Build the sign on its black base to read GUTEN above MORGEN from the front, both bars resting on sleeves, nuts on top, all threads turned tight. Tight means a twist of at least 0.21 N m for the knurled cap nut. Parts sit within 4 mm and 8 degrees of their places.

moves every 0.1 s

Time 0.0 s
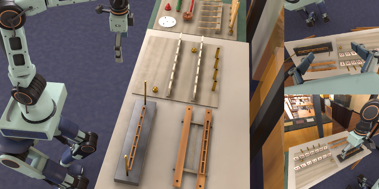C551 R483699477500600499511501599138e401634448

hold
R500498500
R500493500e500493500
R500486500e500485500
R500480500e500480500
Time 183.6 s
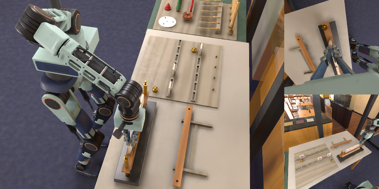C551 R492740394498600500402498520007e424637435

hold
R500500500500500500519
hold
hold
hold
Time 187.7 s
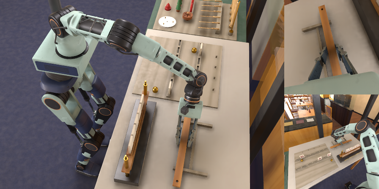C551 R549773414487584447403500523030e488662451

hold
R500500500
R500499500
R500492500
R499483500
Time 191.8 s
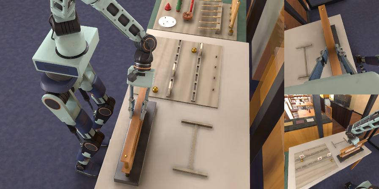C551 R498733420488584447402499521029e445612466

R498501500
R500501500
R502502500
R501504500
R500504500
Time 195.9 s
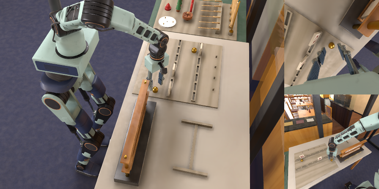C551 R520767488499600498419499442050e470637450

R500519500
R500516500
R499510500
R500503500499501499500
R500500500
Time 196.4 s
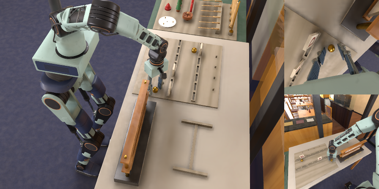C551 R520774488500600498418499442050e474641451

R500500500500500500500
hold
hold
R500500500500500500460
R500500500500500500460
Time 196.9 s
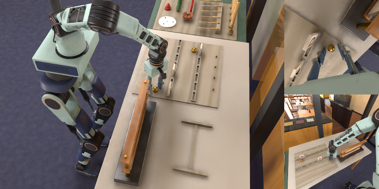C551 R520774488500600498418499442050e474641451

R500500500500500500460
R500500500500500500460
hold
hold
R500498500
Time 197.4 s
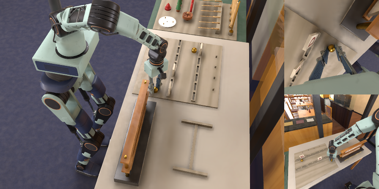C551 R520774488499600498418499442027e474641451

R501492500
R501482500500499500500
R501469497500496500500
R502457493500492500500e473481497
R503451490500487500500e468483495
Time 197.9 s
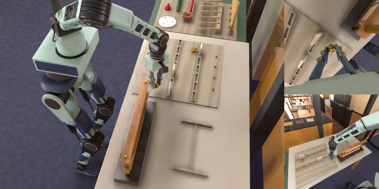C551 R520764487500600498421499439027e466634451

R503449487500483500500e467484495
R502447484500482501500e467486495
R500447481500482501500
R494451478500481501500
R485457475500481501500
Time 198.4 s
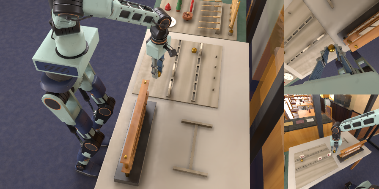C551 R520733478500600498447498415027e447626449

R476468470500483500500
R470481467500485500500
R473495472500490501500
R481504481
R491505490500499501500
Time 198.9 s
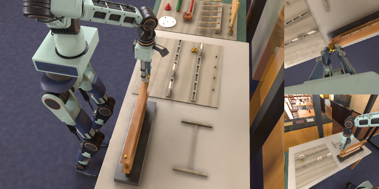C551 R507725464499600498466498406027e427625445

hold
hold
hold
R500503500499499500500
R500506500
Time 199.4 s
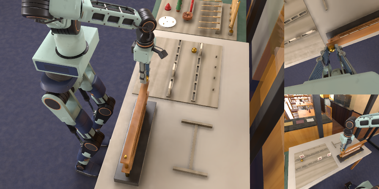C551 R506726463499600498467497406027e427626445

R500507501
R500506500
R500506500
R500506500
R500503500
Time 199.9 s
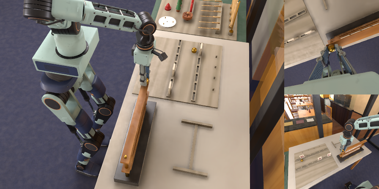C551 R506730463499600497468497405027e428626444

hold
hold
R500501501500523501500e503493507
R500500501500546500500
R501500501500555500500
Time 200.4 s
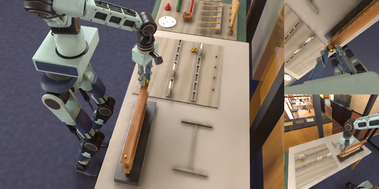C551 R507730463499600498431497428027e429623448

R501500501500556500500
R501500501500556500500
R501500500500556500500
R501500500500556500500e510484526
R501500500499556500500
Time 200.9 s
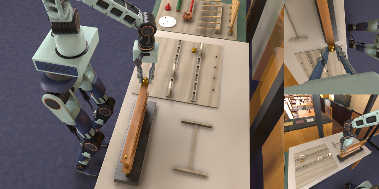C551 R507730463499600499403499524027e434613463

R501500500499556500500
R501500499499555500500e508491521
R501500499500555500500
R501500499500556500500
R501500499499555500500
